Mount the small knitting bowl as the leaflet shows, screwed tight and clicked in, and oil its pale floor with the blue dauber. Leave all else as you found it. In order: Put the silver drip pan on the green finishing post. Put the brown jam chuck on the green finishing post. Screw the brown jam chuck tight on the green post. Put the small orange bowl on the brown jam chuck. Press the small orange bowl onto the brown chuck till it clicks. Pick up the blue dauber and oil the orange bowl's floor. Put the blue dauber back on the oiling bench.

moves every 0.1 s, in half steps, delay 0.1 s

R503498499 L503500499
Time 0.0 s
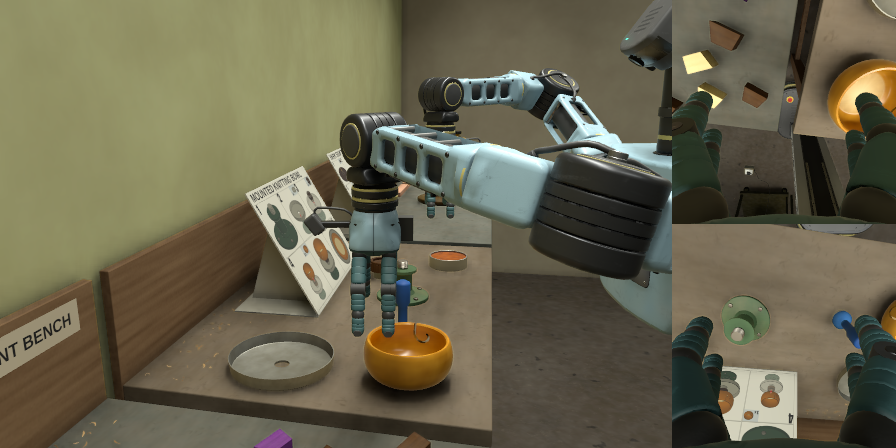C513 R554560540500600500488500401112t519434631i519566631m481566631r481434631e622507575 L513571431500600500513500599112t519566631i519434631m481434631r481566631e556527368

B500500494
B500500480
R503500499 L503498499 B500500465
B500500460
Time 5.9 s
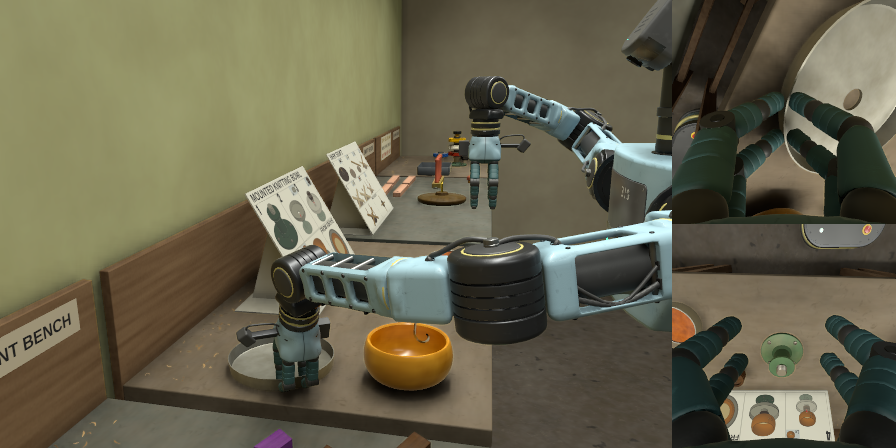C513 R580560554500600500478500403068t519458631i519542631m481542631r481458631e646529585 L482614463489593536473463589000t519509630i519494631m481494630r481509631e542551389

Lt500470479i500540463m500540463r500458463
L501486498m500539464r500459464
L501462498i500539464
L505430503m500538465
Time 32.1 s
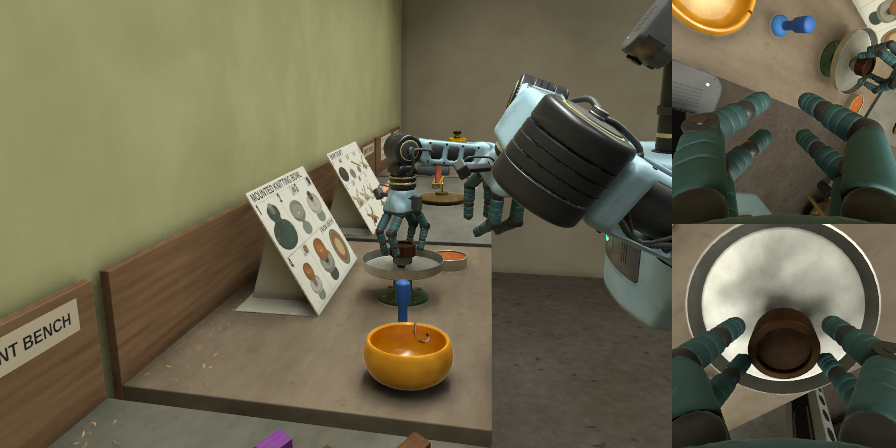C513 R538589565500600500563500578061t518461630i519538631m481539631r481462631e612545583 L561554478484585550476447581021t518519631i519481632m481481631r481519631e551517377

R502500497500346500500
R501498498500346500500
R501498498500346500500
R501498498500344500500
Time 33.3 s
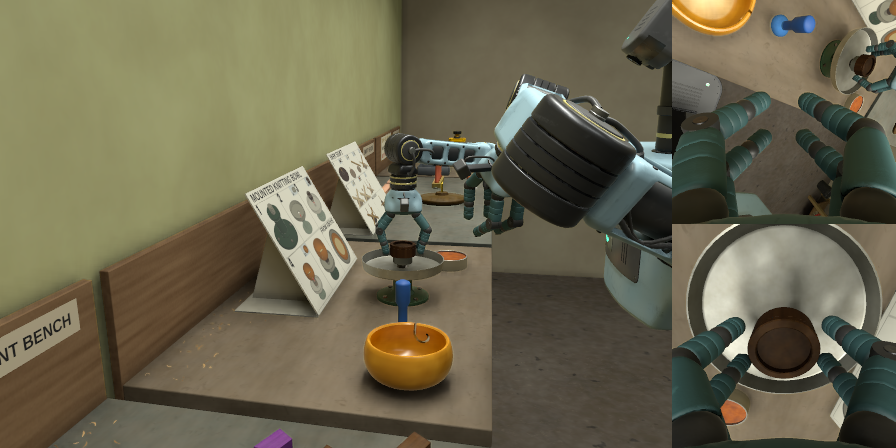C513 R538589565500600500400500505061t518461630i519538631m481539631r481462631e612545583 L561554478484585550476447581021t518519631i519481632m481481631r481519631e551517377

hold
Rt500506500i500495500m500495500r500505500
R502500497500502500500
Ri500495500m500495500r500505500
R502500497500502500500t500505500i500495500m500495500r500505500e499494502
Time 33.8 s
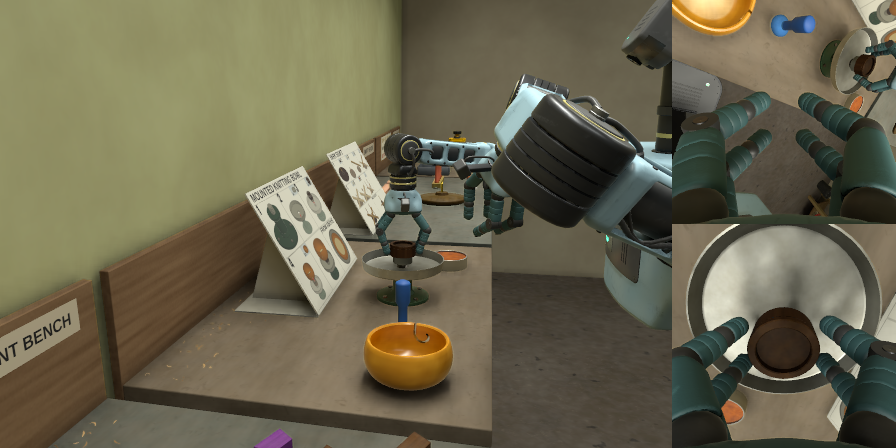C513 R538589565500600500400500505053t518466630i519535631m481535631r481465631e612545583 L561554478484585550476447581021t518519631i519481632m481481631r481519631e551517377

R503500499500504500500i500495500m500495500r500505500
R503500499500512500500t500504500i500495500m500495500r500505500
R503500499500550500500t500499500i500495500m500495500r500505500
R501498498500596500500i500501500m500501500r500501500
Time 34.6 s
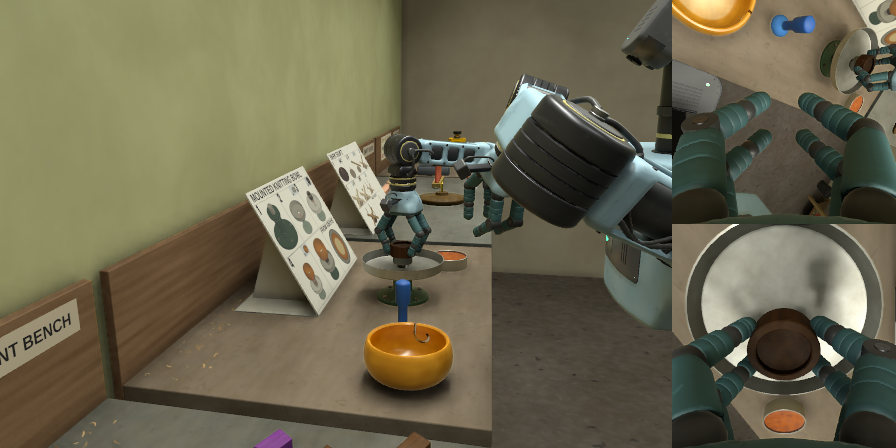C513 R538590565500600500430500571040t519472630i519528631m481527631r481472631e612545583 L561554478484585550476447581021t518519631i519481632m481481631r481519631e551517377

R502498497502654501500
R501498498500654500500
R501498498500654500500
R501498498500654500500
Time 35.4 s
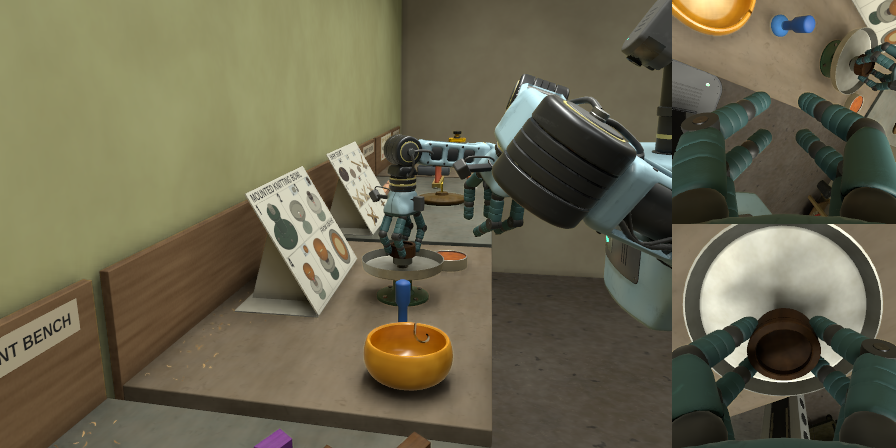C513 R538590565500600500581500558039t519473629i519528631m481527631r481473631e612545583 L561554478484585550476447581021t518519631i519481632m481481631r481519631e551517377

R501498498502654501500
R501498498502654501500e499498502
R501498498500654500500
R503498499500654500500
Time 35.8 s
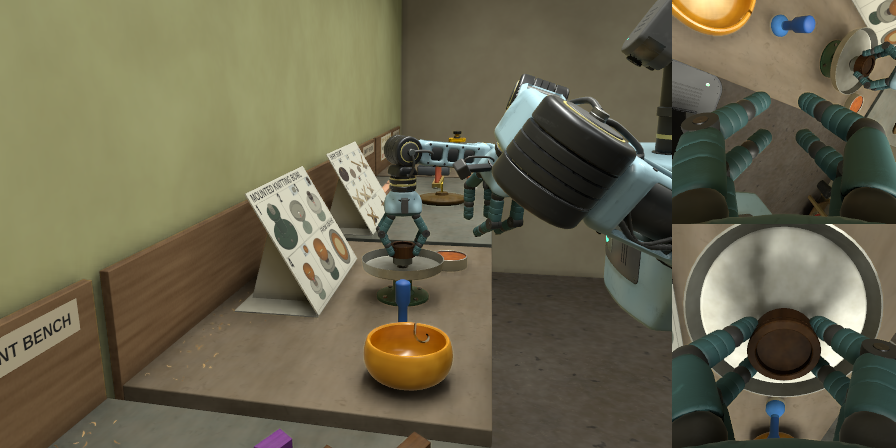C513 R538590565500600500599500487039t519473629i519528631m481527631r481473630e612545583 L561554478484585550476447581021t518519631i519481632m481481631r481519631e551517377

R503498499500654500500
R503498499502654501500
R501498498502654501500e497496501
R501498498500654500500
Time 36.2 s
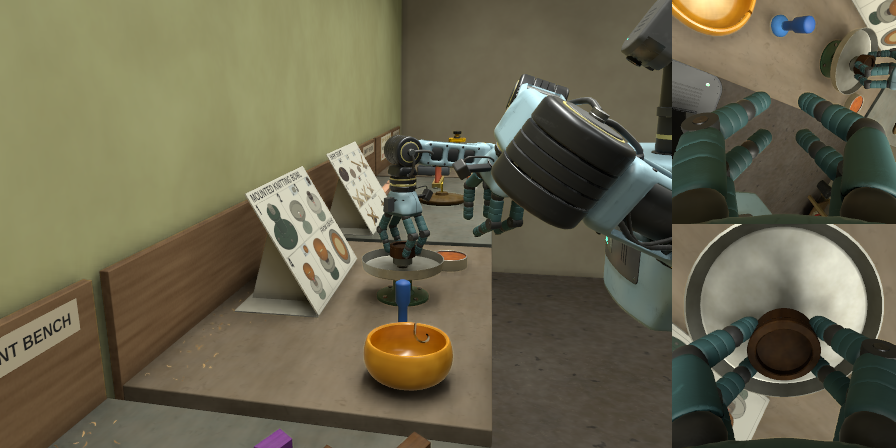C513 R538590565500600500554500416039t519473629i519528631m481527631r481473630e612545583 L561554478484585550476447581021t518519631i519481632m481481631r481519631e551517377

R501498498500654500500
R503498499500654500500
R501498498501654498500
R504498498500646500500
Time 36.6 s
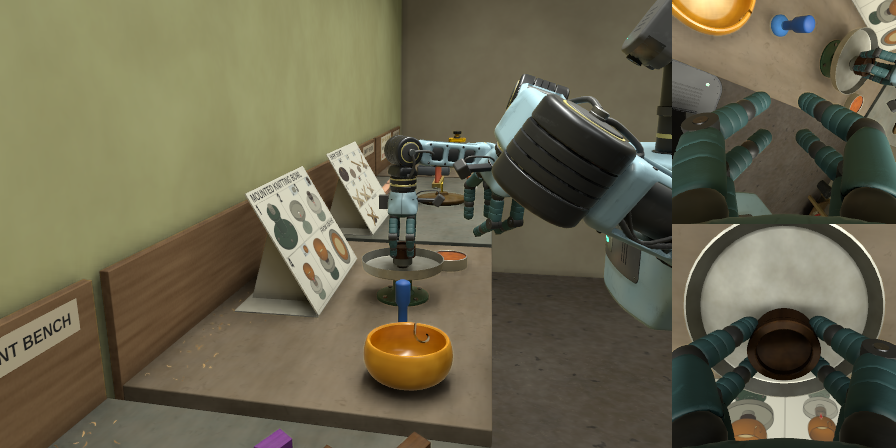C513 R538590565500600500472500404039t519473629i519528631m481527631r481473630e612545583 L561554478484585550476447581021t518519631i519481632m481481631r481519631e551517377

R502498497500606500500
R504498498500560500500
hold
hold
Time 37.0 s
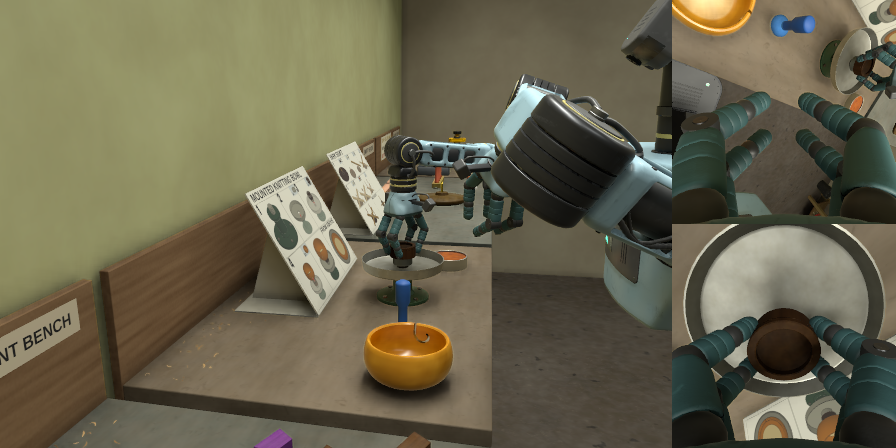C513 R538590565500600500419500442039t519473629i519528631m481527631r481473630e612545583 L561554478484585550476447581021t518519631i519481632m481481631r481519631e551517377

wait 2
Rt500516495i500473490m500473490r500527490
R502496497500498500500t500499500i500499500m500499500r500499500
R502496497500496500500t500498500i500502500m500502500r500498500
R502496497500488500500t500496500i500504500m500504500r500496500
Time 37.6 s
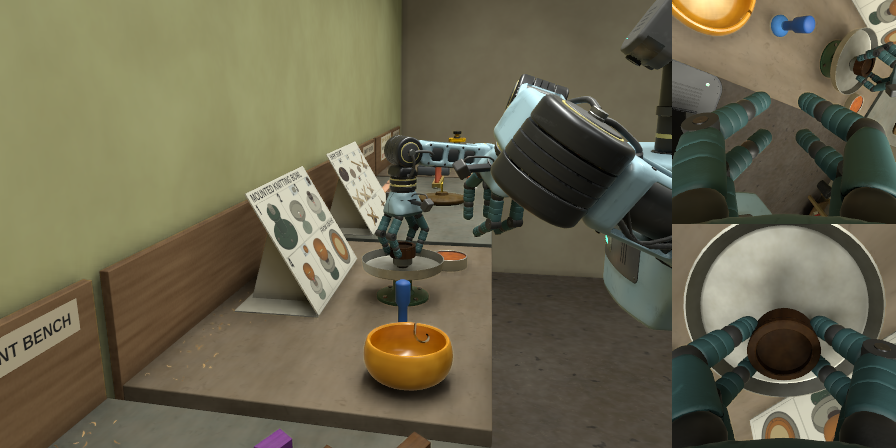C513 R538590565500600500417500444042t519471630i519529631m481529631r481471631e613545583 L561554478484585550476447581021t518519631i519481632m481481631r481519631e551517377

R501496498500450500500t500492501i500509500m500509500r500492500
R501496498500404500500t499490501i500509500m500510500r500491500e497494501
R501498498500368500500t499494501i500506500m500507500r500493500
R501498498500352500500m500503500r500497500
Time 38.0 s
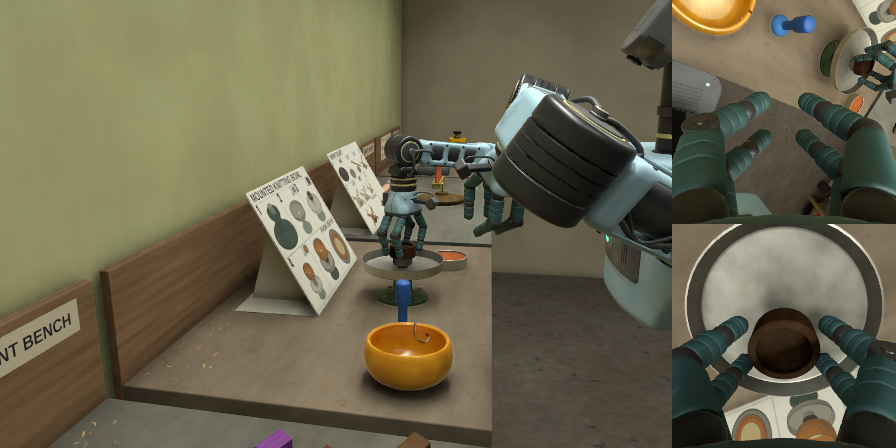C513 R538590565500600500439500421059t519462631i519537631m481537631r481463631e612545583 L561554478484585550476447581021t518519631i519481632m481481631r481519631e551517377

R503498499500348500500
R504498498500346500500m500499500
R502498497502346501500
R502500497502346501500
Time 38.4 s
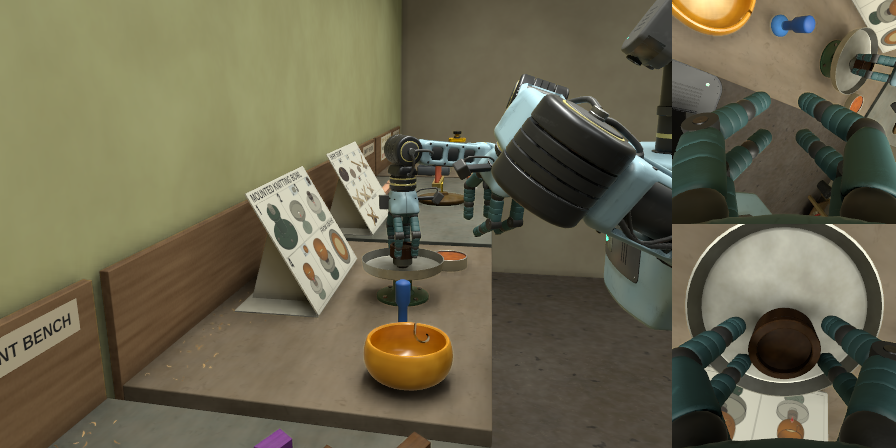C513 R538590565500600500519500402061t518461631i519538631m481538631r481462631e612545583 L561554478484585550476447581021t518519631i519481632m481481631r481519631e551517377

R501498498502346501500
R501498498500346500500e497496501
R501498498500346500500
R501498498500346500500
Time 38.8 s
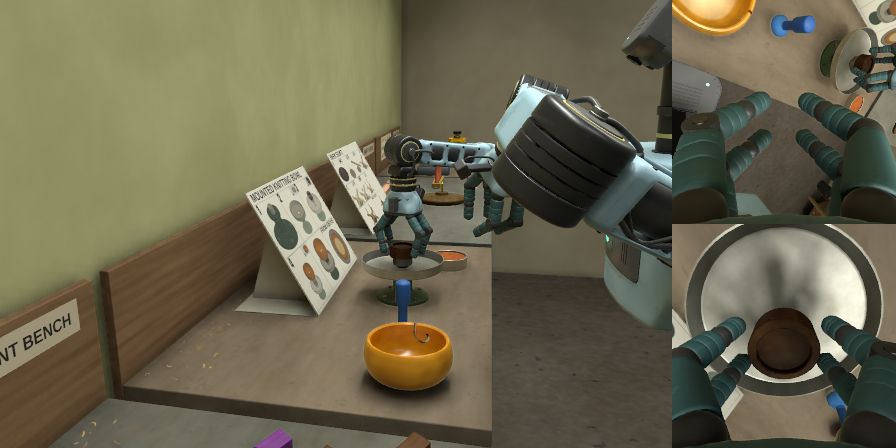C513 R538590565500600500592500461061t518461631i519538631m481538631r481462631e612545583 L561554478484585550476447581021t518519631i519481632m481481631r481519631e551517377

R504498498500346500500
R504498498500346500500
R502498497500346500500
R501500498500346500500
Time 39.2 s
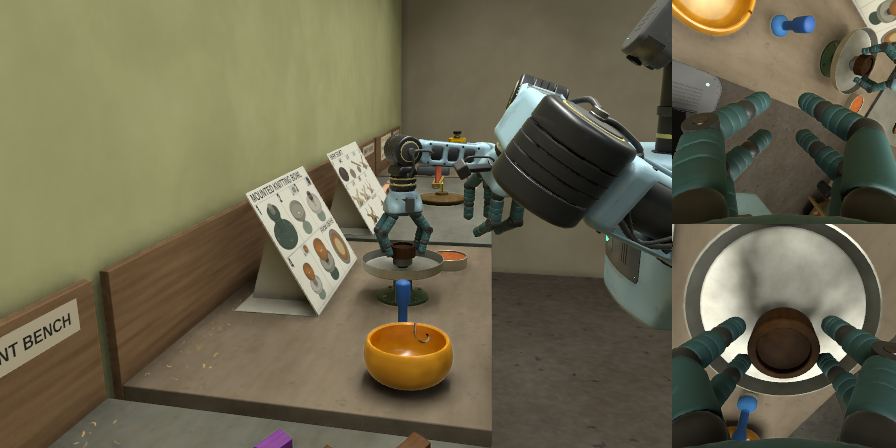C513 R538590565500600500594500535061t518461631i519538631m481538631r481462631e612545583 L561554478484585550476447581021t518519631i519481632m481481631r481519631e551517377

R501500498500346500500e499496502
R501498498500346500500
R503498499500346500500
R501498498499346502500
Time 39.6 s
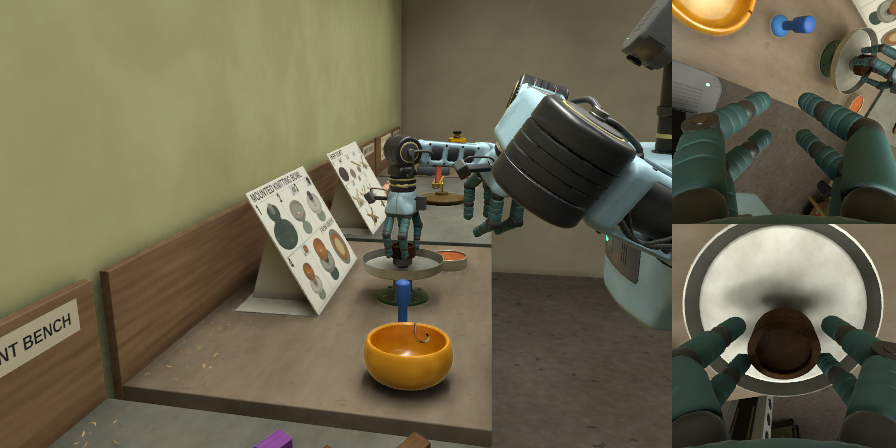C513 R538590565501600500524500597061t518461631i519538631m481538631r481462631e612544583 L561554478484585550476447581021t518519631i519481632m481481631r481519631e551517377

R501498498499346502500
R501498498500346500500
R503498499500346500500
R504498498500346500500
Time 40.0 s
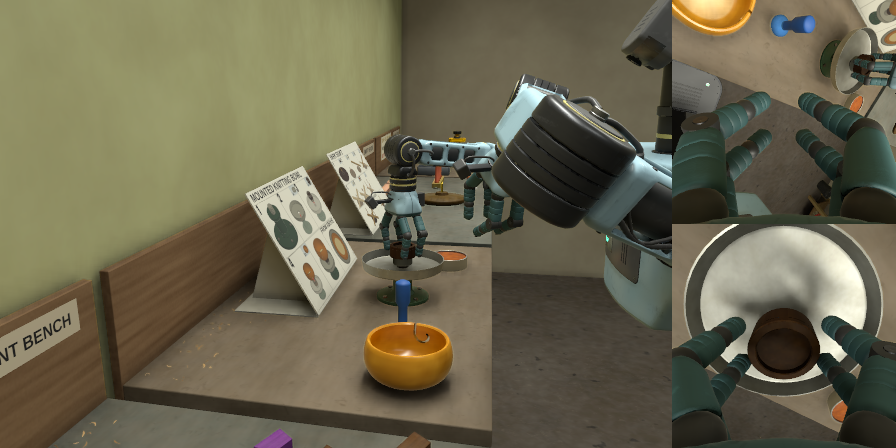C513 R538590565500600500442500581061t518461631i519538631m481538631r481462631e612545583 L561554478484585550476447581021t518519631i519481632m481481631r481519631e551517377

R502498497500346500500e499496502
R501498498500354500500
R501498498500394500500
R501498498500440500500
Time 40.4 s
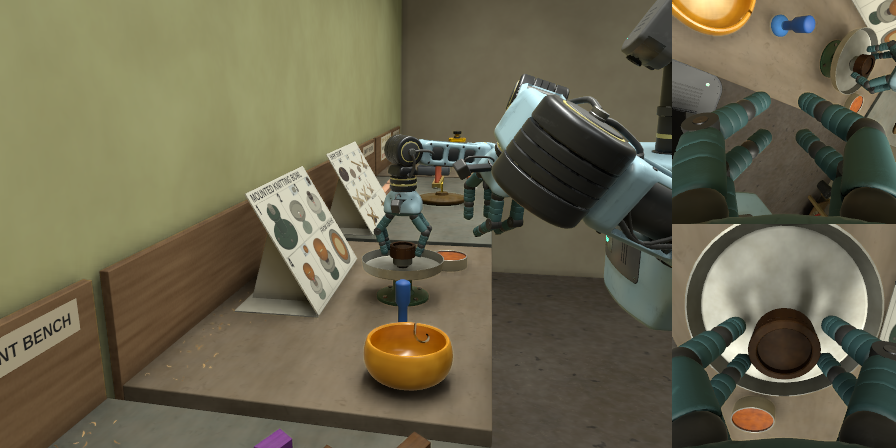C513 R538590565500600500402500521061t518461631i519538631m481538631r481462631e612545583 L561554478484585550476447581021t518519631i519481632m481481631r481519631e551517377

hold
hold
hold
hold
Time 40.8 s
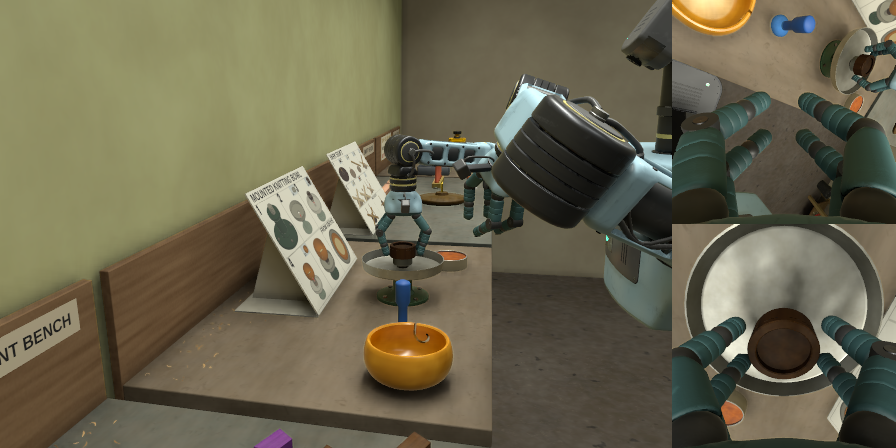C513 R538590565500600500400500504061t518461631i519538631m481538631r481462631e612544583 L561554478484585550476447581021t518519631i519481632m481481631r481519631e551517377

Rt500505500i500495500m500495500r500505500
R503500499500502500500
Rt500505500i500495500m500495500r500505500
R503500499500504500500t500505500i500495500m500495500r500505500
Rt500505500i500495500m500495500r500505500
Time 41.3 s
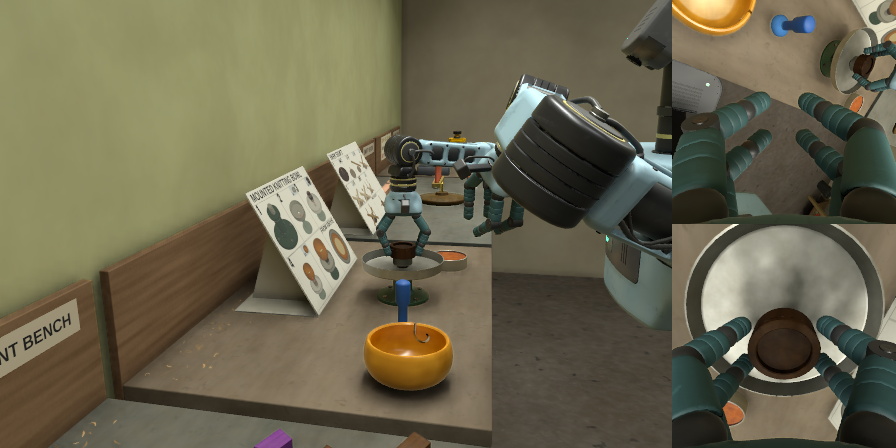C513 R538590565500600500400500505050t518467631i519533631m481533631r481467631e612544583 L561554478484585550476447581021t518519631i519481632m481481631r481519631e551517377

R501500498500512500500t500505500i500495500m500495500r500505500
R502500497500550500500t500501500i500495500m500495500r500505500
R502500497500596500500i500499500m500499500r500501500
R501500498500632500500t500514497i500480495m500480495r500520495
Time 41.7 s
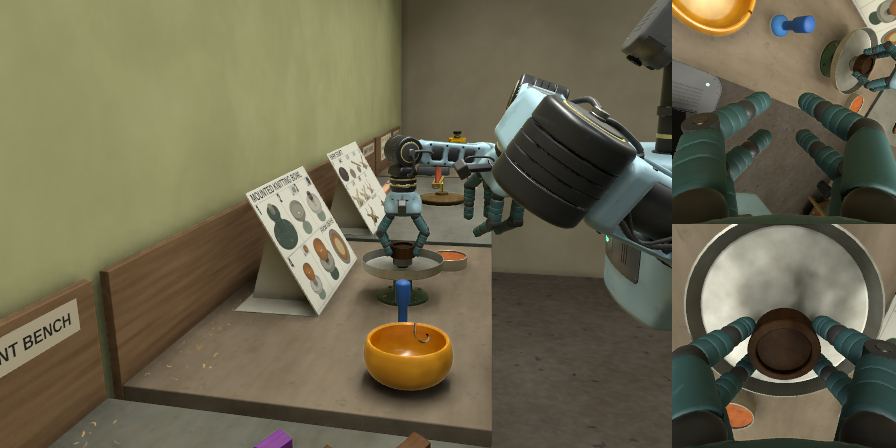C513 R538590565500600500402500520045t518469631i519531631m481530631r481470631e612545583 L561554478484585550476447581021t518519631i519481632m481481631r481519631e551517377

R501500498500646500500t500527491i500462484m500462484r500538484
R501500498500652500500t500534485i500451472m500451472r500549472e497498501
R501498498502654501500
R501498498502654501500r500547473
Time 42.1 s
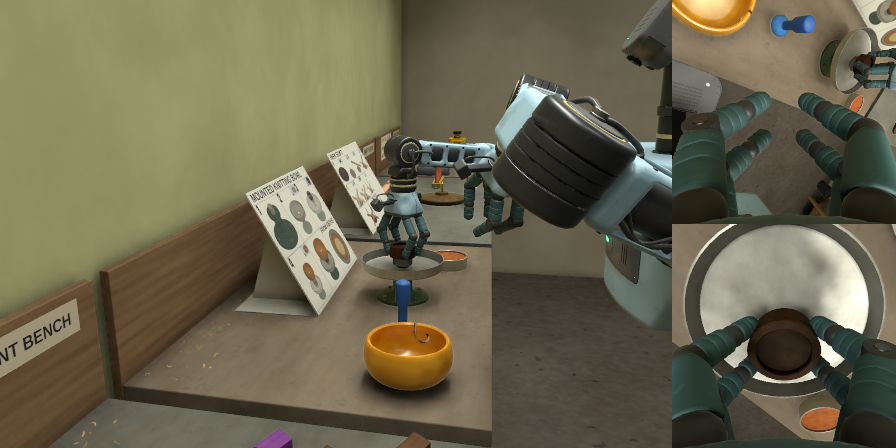C513 R538590565500600500456500590039t519473630i519528631m481527631r481473631e612545583 L561554478484585550476447581021t518519631i519481632m481481631r481519631e551517377

R501498498500654500500
R501498498500654500500
R501498498500654500500
R501498498502654501500e499496502
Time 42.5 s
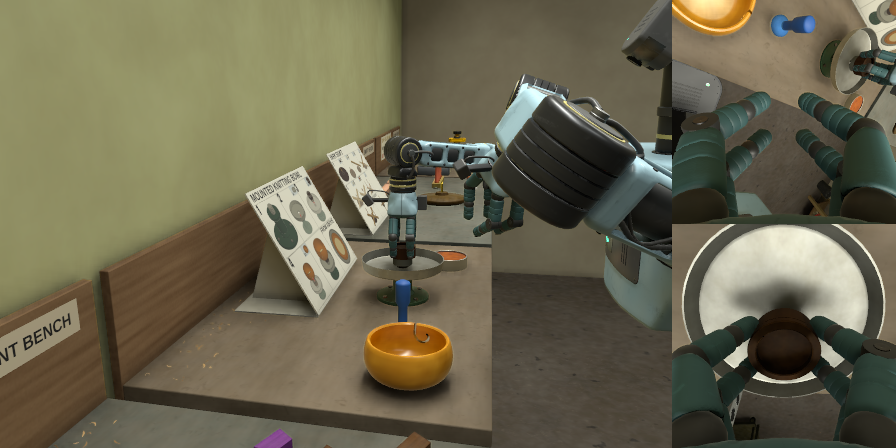C513 R538591565500600500529500596039t519473630i519528631m481528631r481473631e612545583 L561554478484585550476447581021t518519631i519481632m481481631r481519631e551517377

R501498498502654501500
R503498499502654501500
R503498499500654500500
R503498499500654500500
